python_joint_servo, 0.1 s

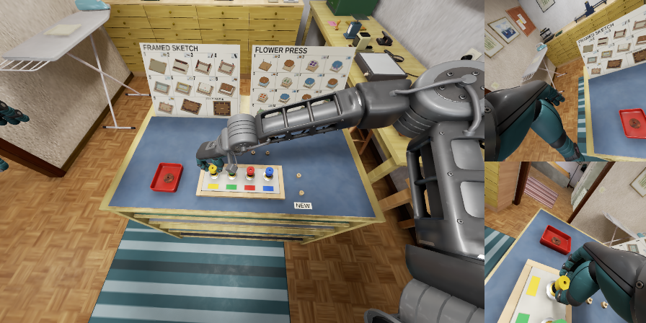R joints 114 38 -120 110 -93 35 -153, 520 -48 943, 0 0 -100, 66 75 0, 26, tips 15 26 125, 23 66 126, 7 67 126, -10 40 66. L joints 99 53 -61 98 75 -98 40, 560 272 1213, 0 0 -100, -100 0 0, 96, tips 15 12 123, 21 -106 124, 4 -106 125, -13 -107 122. Torso joints 521. Base. Head -24 58. Camera 223 -28 1431, 49 -22 -85, -41 -91 0
right.servo_j([1.988, 0.658, -2.099, 1.922, -1.626, 0.616, -2.678])
right.gripper.move(0.026)
right.move_thumb(0.015, 0.026, 0.125)
right.move_index(0.023, 0.066, 0.126)
right.move_middle(0.007, 0.067, 0.126)
right.move_ring(-0.010, 0.040, 0.066)
left.servo_j([1.731, 0.923, -1.071, 1.718, 1.301, -1.709, 0.706])
left.gripper.move(0.096)
left.move_thumb(0.015, 0.012, 0.123)
left.move_index(0.021, -0.106, 0.124)
left.move_middle(0.004, -0.106, 0.125)
left.move_ring(-0.013, -0.107, 0.122)
torso.move(0.521)
base.move(0.000, 0.000, 0.000)
head.move(-0.421, 1.010)

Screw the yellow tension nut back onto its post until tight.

right.servo_j([1.988, 0.658, -2.099, 1.921, -1.627, 0.616, -2.677])
right.gripper.move(0.018)
right.move_thumb(0.015, 0.028, 0.125)
right.move_index(0.023, 0.060, 0.126)
right.move_middle(0.007, 0.062, 0.126)
